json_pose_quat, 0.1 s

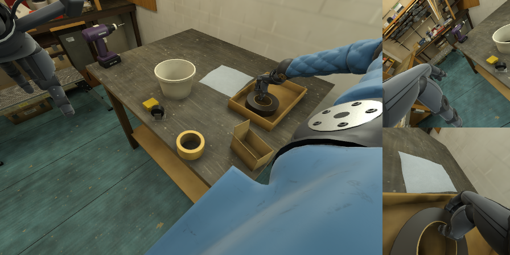R 351 -750 36, 0 0 -100, 71 -71 0, 27, tips 17 25 123, 26 69 125, 6 69 125, -14 63 121. L 467 -51 346, 0 0 -100, -100 0 0, 96, tips 17 13 122, 29 -106 123, 6 -107 125, -18 -107 121. Camera 97 -57 552, 48 -45 -75, -69 -73 0
{"right": {"position": [0.351, -0.750, 0.036], "rotation": [0.001, -0.924, -0.383, 0.000], "gripper": 0.027, "thumb": [0.017, 0.025, 0.123], "index": [0.026, 0.069, 0.125], "middle": [0.006, 0.069, 0.125], "ring": [-0.014, 0.063, 0.121]}, "left": {"position": [0.467, -0.051, 0.346], "rotation": [0.000, 0.708, -0.707, -0.001], "gripper": 0.096, "thumb": [0.017, 0.013, 0.122], "index": [0.029, -0.106, 0.123], "middle": [0.006, -0.107, 0.125], "ring": [-0.018, -0.107, 0.121]}}

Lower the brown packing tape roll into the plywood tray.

{"right": {"position": [0.351, -0.749, 0.035], "rotation": [0.001, -0.924, -0.383, 0.001], "gripper": 0.030, "thumb": [0.017, 0.023, 0.123], "index": [0.026, 0.070, 0.125], "middle": [0.006, 0.070, 0.124], "ring": [-0.014, 0.066, 0.121]}, "left": {"rotation": [0.000, 0.708, -0.706, -0.001]}}
